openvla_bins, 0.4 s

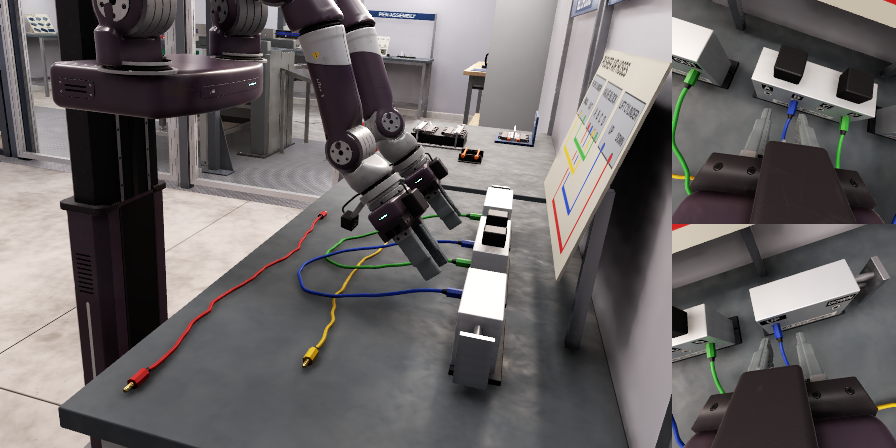R 152 63 889, 58 82 0, -41 29 -87, 36. L 228 -13 1114, 61 77 15, -18 32 -93, 36. Base. Camera 449, 6 -94 -34

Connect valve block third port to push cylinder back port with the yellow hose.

99 127 109 124 182 147 97 120 106 169 132 76 109 97 128 128 128
